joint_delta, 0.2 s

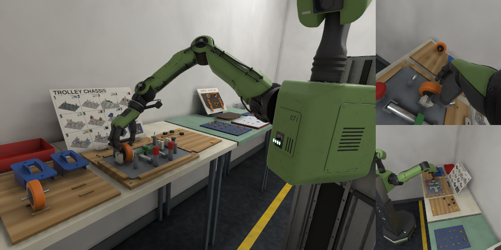R joints -37 132 96 24 103, 537 -345 96, 4 -2 -100, 77 63 2, 37, tips 15 20 125, 23 73 125, 6 72 125, -10 40 66. Torso joints 603. Base. Camera 471 415 383, -22 -94 -26, -98 21 6

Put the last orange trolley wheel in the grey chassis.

R520493446578520501t500500500i500500500m500500500r500500500 B500500500
